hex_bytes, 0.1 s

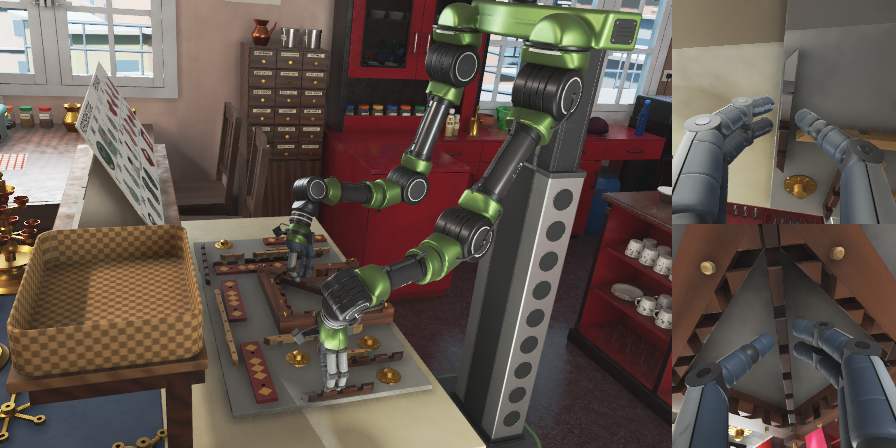R -40 740 1443, 10 99 2, 46 -6 88, 17, tips 0 -18 145, 12 16 147, -12 16 146. L 45 751 997, 3 100 -8, -31 9 95, 19, tips 0 19 146, 12 -17 146, -12 -17 146. Base. Camera 808, 3 37 93, 100 -8 0

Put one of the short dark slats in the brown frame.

7FD7FC7F37F77F9800D9D800800800800800800800800800800800800800800800D7E800800800800800800800800800800800800
